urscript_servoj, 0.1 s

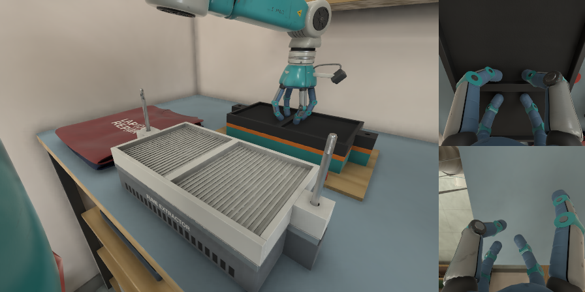R joints 86 44 -59 110 97 -101 121, 398 -115 229, 0 0 -100, 80 -61 0, 20, tips 0 -20 123, 75 0 122, 0 14 124, -32 0 123. L joints 81 38 -80 41 -85 81 -111, 626 309 78, 0 -1 -100, -63 -78 1, 43, tips 0 28 123, 28 0 123, 0 -28 123, -28 0 123. Torso joints 426. Base. Head 47 27. Camera 140 67 248, 61 65 -45, 73 -68 0
servoj([1.5048, 0.7733, -1.0349, 1.9174, 1.6941, -1.7617, 2.1150]) # right
rq_move(214) # right
set_thumb([0.000, -0.020, 0.123]) # right
set_index([0.075, 0.000, 0.122]) # right
set_middle([0.000, 0.014, 0.124]) # right
set_ring([-0.032, 0.000, 0.123]) # right
servoj([1.4124, 0.6661, -1.3913, 0.7137, -1.4777, 1.4107, -1.9354]) # left
rq_move(168) # left
set_thumb([0.000, 0.028, 0.123]) # left
set_index([0.028, 0.000, 0.123]) # left
set_middle([0.000, -0.028, 0.123]) # left
set_ring([-0.028, 0.000, 0.123]) # left
set_torso([0.426])
set_base([0.000, 0.000, 0.0000])
set_head([0.8202, 0.4703])

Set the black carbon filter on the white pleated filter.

servoj([1.5049, 0.7727, -1.0352, 1.9158, 1.6939, -1.7617, 2.1139]) # right
rq_move(213) # right
set_middle([0.000, 0.014, 0.123]) # right
servoj([1.4094, 0.6621, -1.3917, 0.7084, -1.4783, 1.4074, -1.9378]) # left
rq_move(167) # left
set_middle([0.000, -0.029, 0.123]) # left
set_ring([-0.029, 0.000, 0.123]) # left
set_base([0.000, 0.000, 0.0005])
set_head([0.8174, 0.4710])
